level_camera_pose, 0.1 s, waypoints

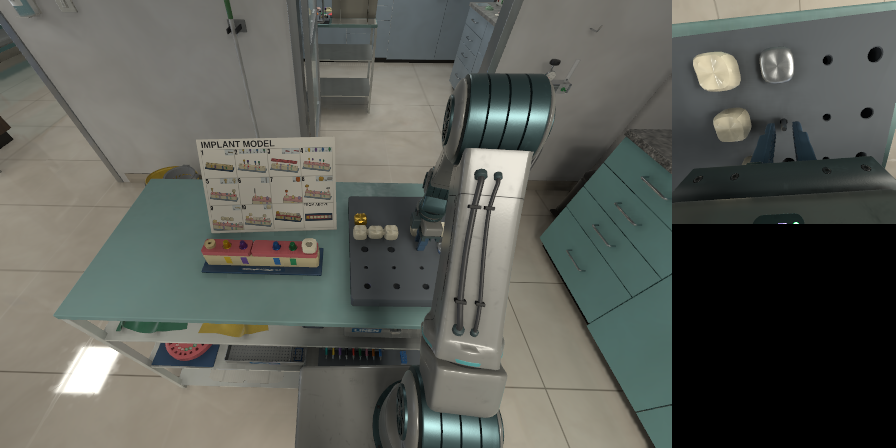R 248 659 512, 0 100 -1, -3 -1 -100, 22. Base. Camera 736, 0 75 66, 100 0 0
R562665378500600499497499400022 B500500500

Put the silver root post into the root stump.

R562668378499600499496499400022
